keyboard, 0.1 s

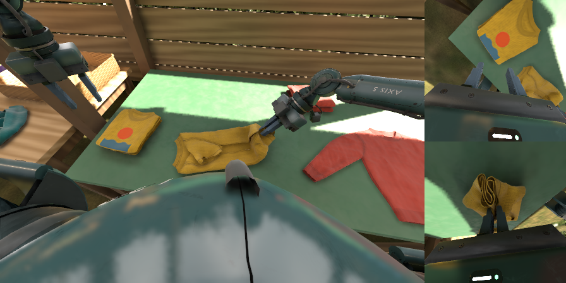R 184 386 324, -54 84 -7, 13 0 -99, 8. L -344 245 314, 0 100 -1, 86 1 52, 50. Base. Head 9 54. Camera 476, 0 81 58, 100 0 0

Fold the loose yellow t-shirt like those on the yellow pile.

R> a7 r6 l1 x1
